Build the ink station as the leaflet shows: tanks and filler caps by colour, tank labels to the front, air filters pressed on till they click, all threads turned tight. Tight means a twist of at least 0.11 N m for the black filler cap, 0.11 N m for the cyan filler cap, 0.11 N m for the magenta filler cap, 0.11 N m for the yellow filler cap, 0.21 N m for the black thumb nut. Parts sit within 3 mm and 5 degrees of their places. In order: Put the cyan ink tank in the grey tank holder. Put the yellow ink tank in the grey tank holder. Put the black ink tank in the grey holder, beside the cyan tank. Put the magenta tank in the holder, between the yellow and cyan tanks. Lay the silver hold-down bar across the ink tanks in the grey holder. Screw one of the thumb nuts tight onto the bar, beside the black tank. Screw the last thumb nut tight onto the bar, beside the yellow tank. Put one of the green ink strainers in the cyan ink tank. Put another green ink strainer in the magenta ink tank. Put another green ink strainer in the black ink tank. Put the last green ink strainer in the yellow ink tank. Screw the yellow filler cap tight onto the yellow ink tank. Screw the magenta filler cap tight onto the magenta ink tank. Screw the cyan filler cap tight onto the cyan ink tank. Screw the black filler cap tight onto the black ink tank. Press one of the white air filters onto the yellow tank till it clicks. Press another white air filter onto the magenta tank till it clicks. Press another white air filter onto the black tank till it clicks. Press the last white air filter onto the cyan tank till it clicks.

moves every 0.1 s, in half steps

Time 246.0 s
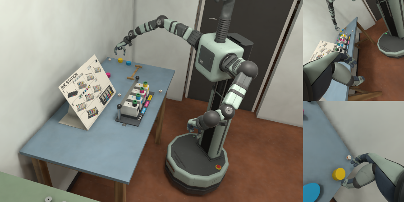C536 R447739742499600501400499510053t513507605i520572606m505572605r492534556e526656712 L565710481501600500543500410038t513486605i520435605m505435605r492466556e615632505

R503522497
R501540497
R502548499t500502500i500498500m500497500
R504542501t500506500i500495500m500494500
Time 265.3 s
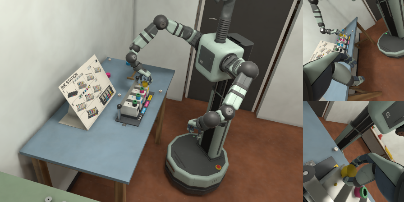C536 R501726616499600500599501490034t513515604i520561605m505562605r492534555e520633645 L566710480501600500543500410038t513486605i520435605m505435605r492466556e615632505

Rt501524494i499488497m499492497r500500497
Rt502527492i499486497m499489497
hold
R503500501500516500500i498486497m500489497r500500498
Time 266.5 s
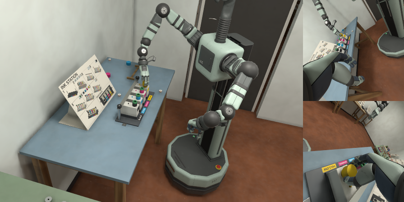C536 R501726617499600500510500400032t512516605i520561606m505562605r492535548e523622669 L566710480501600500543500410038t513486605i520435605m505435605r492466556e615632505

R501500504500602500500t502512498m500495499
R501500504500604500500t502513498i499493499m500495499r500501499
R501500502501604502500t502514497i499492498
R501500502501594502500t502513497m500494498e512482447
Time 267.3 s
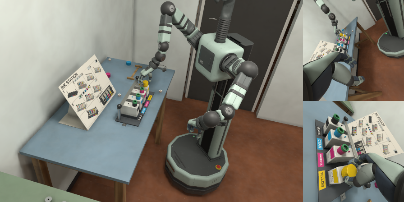C536 R501726616499600500405499470031t513517604i520560605m505561605r492536547e530615654 L566710480501600500543500410038t513486605i520435605m505435605r492466556e615632505

R500500500500580500500t502518496e512518415
R501500502500592500500
R501500502500602500500
R501500502500606500500e509534433
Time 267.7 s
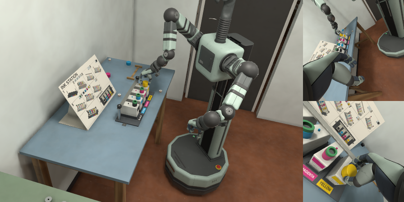C536 R501726616499600499408500540031t512517604i521560605m506561605r492536547e535619636 L566710480501600500543500410038t513486605i520435605m505435605r492466556e615632505

R501500502500604500500t503516497i498491498
R501500504500604500500t504515497m500494498
R503500503500598500500t505514497i498492498
R503500503500578500500t507513498m499494499
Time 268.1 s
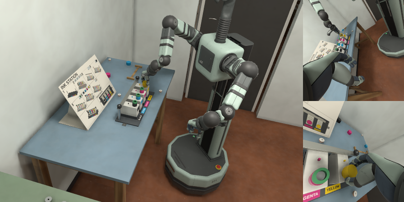C536 R501726616499600499460500592031t507517604i521560605m506562605r492536547e533627627 L565711480501600500543500410038t513486605i520435605m505435605r492466556e615631505

R504500505500554500500t510512498i498493499
R503498503500528500500t512512498
hold
Rt509511498m500495498
Rt508510498i498494498
Rt505506499i498496499m500497499
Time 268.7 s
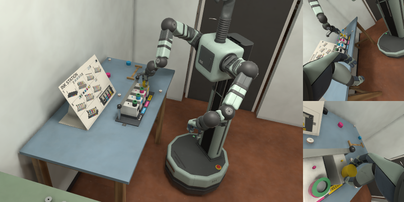C536 R501726616498600499477500597031t511517604i521560606m506562605r492536547e532630626 L566710480501600500543500410038t513486605i520435605m505435605r492466556e615631505

Rt501502500i500499500m500499500
R502500506t499500500i500500501m499500500
Rt500499500i500501500m500501500
R501498504499494498500
R501500504499474498500t501499500i500501499m500502500
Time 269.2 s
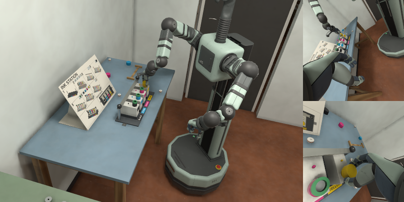C536 R501726616500600499473500596035t510515604i521562606m506563605r492536547e532630626 L566710480501600500543500410038t513486605i520435605m505435605r492466556e615631505

R501500504500450500500t500496500i500504500m500504500
R501498504501424502500t501492500i499509500m500507500r500499503
R501498504500406500500t502494500i499508500r500499504
R501498504500400500500t502497500i499504500m500503500r500499504
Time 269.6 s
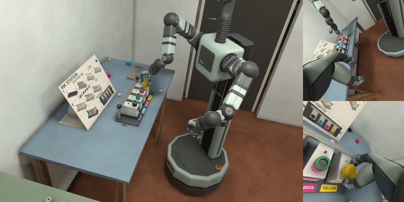C536 R501726616499600500422500563048t512509604i520570606m506570605r492535550e535623629 L566710480501600500543500410038t513486605i520435605m505435605r492466556e615631505

R501498502498400501500r500499505
R501500502497402499500r500499505
R501500502500404500500
R501500504498408501500e479482582
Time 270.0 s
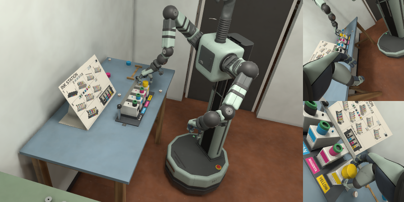C536 R501726616500600500400500502049t512509604i520570606m506570605r492534554e533617641 L566710480501600500543500410038t513486605i520435605m505435605r492466556e615632505

R501500504498414501500r500500501e489480574
R501498504500416500500e495484563
R501498502500418500500e494492553
R500498500497416499500t500503500i500498500m500497500e486504550
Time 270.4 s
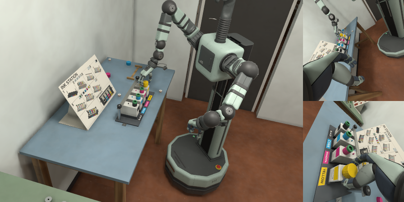C536 R501727617499600500423500436048t512509604i520570606m506570605r492534555e532613655 L566710480501600500543500410038t513486605i520435605m505435605r492466556e615632505

R498498501497410499500t500505500i500495500m500494500
R497498503498410501500t500505500i500491500
R499500504498426501500t500505500i500495500m500495500
R501500504500448500500t500504500i500494500m500495500
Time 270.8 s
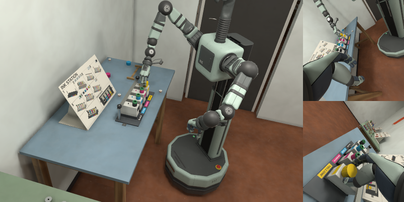C536 R501727617499600500469499405037t512514604i520563606m506564605r492534555e527617666 L565710481501600500543500410038t513486605i520435605m505435605r492466556e615632505

R501500502500474500500t500504500
Rt500504500i500498500m500499500
Rt500507499i499495499m500497499
Rt501517496i499490497m499492497r500500498
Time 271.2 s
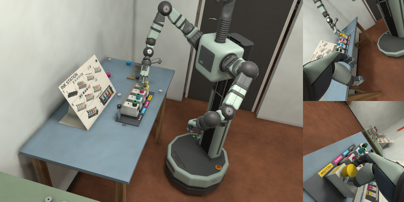C536 R501727617499600500480499402033t513516605i520561606m506562605r492534555e526618667 L566710480501600500543500410038t513486605i520435605m505435605r492466556e615632505

R501498504500502500500t502524493i499486496m499488496
R503498501500512500500t502522494i499488497m500490497r500500497
R503498501500526500500t502522494i498487497m500489497
R501498502500540500500t502520495r500500498
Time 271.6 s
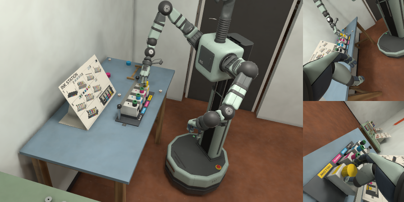C536 R501727617499600500466499406031t511517604i521560605m505561605r492534552e527617666 L566710480501600500543500410038t513486605i520435605m505435605r492466556e615632505

R501498502500550500500t503519495i498488497m500490497r500500498
R501498502500554500500t505516497i498490498m500491498r500500498
R499498504500550500500t508513498i498493499m499492498r500500498
R499498504500540500500t512509499i498495499m499494498r500500498
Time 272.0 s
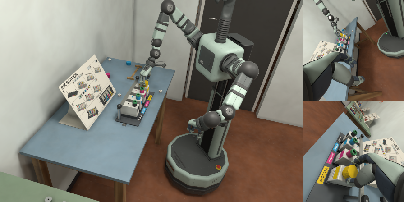C536 R501726616499600499437499422030t505518604i521559605m506562606r492534550e530614660 L566710480501600500543500410038t513486605i520435605m505435605r492466556e615632505

R500500506501528502500t512507499i498497499m499494498r500500498
R498500507501516502500t511505500i498498500m499495499r500501498
Ri499499500m499494499r500501499
Rt501508499i499497500m499491498
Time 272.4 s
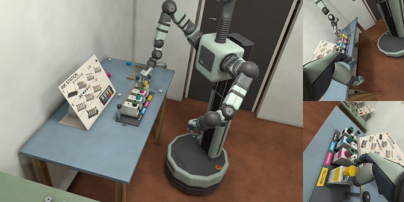C536 R501726616499600499428498431030t515518604i520558606m506563606r492535548e531613656 L566710480501600500543500410038t513486605i520435605m505435605r492466556e615632505

Rt500510498i499495499m499490497r500501500
Rt500507499i499497499m499494498
R499500509t500501500i500499500m500499500r500500499
Rt500499500i500501500m500501500r500499500
Rt500499500i500501500m500501500
Rt500498500i499502500m500501500
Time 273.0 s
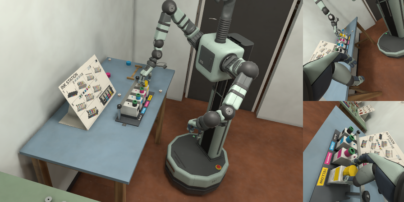C536 R501726616499600499427498431032t515517604i521560606m506565606r492535548e532613656 L566710480501600500543500410038t513486605i520435605m505435605r492466556e615632505

Rt500498500m500501500
Rt500496500i499504500m500503500
Rt499493500i499510499m500507499r500500503
R501498504i499511499m500505499r500499505
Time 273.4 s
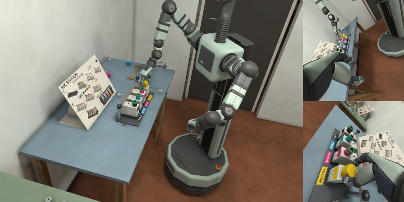C536 R501726617499600500427499431043t514512604i520567605m506569606r492534549e532613656 L565710480501600500543500410038t513486605i520435605m505435605r492466556e615632505

Ri500507499m500502499
R501494502t499498500i500501500r500500504
R498486505r500500503
R487476516500504500500
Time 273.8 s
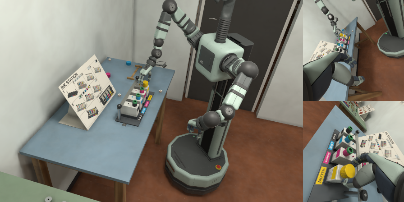C536 R500724617499600500427499432048t513509604i519571605m506570605r492534554e533612657 L566711480501600500543500410038t513486605i520435605m505435605r492466556e615632505

R472466527500508500500
R452468543500512500500t499497500i500502500m500502500r500500501
R435482560499514498500
R423492569499518498500
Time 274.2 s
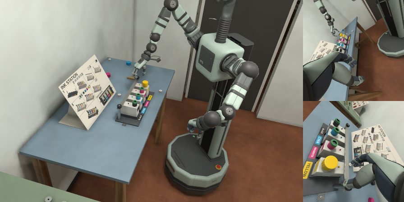C536 R488719628500600500421499439052t513507604i519572605m506572605r492534555e534609665 L566710480501600500543500410038t513486605i520435605m505435605r492466556e615632505

R420498572500520500500t500499500
R418500573501520502500
R420498572501518502500
R420498572500518500500
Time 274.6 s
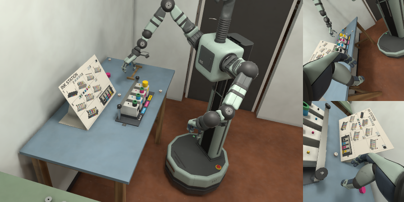C536 R470719643499600500413499451053t513507604i519572605m506572605r492534556e531613672 L566710480501600500543500410038t513486605i520435605m505435605r492466556e615632505

R419500574500520500500
R419500574500520500500
R418498573500520500500
R419504570501520502500
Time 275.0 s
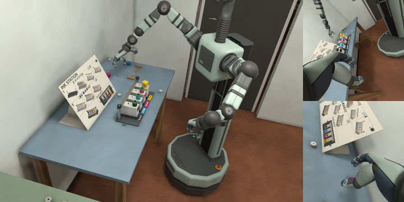C536 R451719660500600500406500465053t513507604i519572605m506572605r492534556e525620678 L566710480501600500543500410038t513486605i520435605m505435605r492466556e615632505

R421516569501520502500
R425532568501518502500
R429548562499516503500
R441560554499514503500
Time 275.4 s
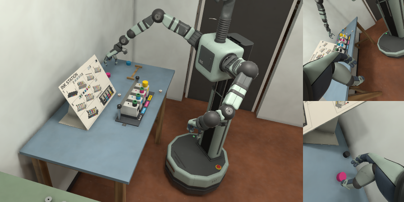C536 R435727674500600500402500478053t513507604i519572605m506572605r492534556e517635680 L566710480501600500543500410038t513486605i520435605m505435605r492466556e615632505

R454566542500512500500
R470554528500508500500
R488536513501504502500
R498516505
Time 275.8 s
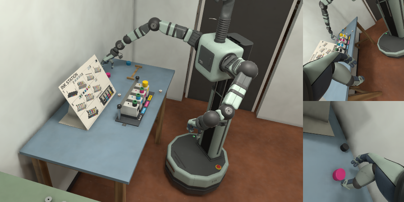C536 R429738679500600501402500483053t513507604i519572605m506572605r492534556e513650681 L565710481501600500543500410038t513486605i520435605m505435605r492466556e615632505

R503504501
hold
hold
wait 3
R504498499
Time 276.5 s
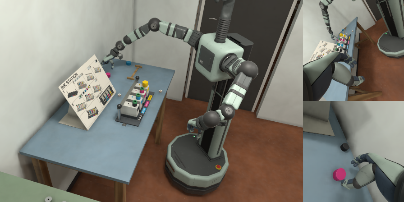C536 R429738679499600501402499483053t513507604i519572605m506572605r492534556e513650681 L565710481501600500543500410038t513486605i520435605m505435605r492466556e615632505

hold
hold
hold
R503508501
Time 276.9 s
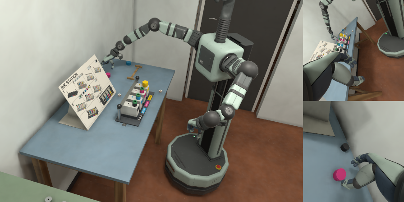C536 R429738679499600501402499483053t513507604i519572605m506572605r492534556e513650681 L566710481501600500543500410038t513486605i520435605m505435605r492466556e615632505

R503520501
R503536501
R501546502t500502500i500498500m500498500
R501546502t500506500i500494500m500495500
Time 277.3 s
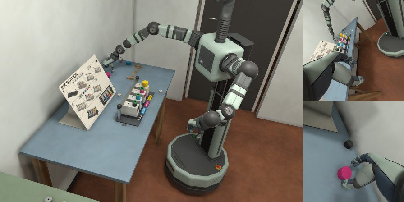C536 R429747679500600501402500483051t513507604i519571605m506571605r492534556e511657680 L566710480501600500543500410038t513486605i520435605m505435605r492466556e615632505

R503536501t500509500i500491500m500492500
R503522501t500511500i500489500m500490500
R502510499t500506500i500497500m500497500r500500499
Rt500499500r499500500
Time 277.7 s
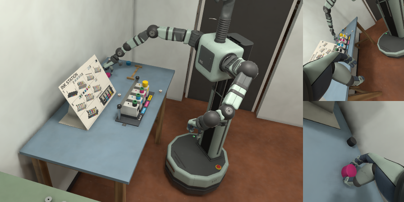C536 R429751679499600501402499483035t512516605i520563605m506563605r492534555e511662680 L566710481501600500543500410038t513486605i520435605m505435605r492466556e615632505

Ri500501500m500498500
R503500501t500504500i500497500
Rt501516497i500492499m499493498r501500498
Rt502526493i499487497m499489496
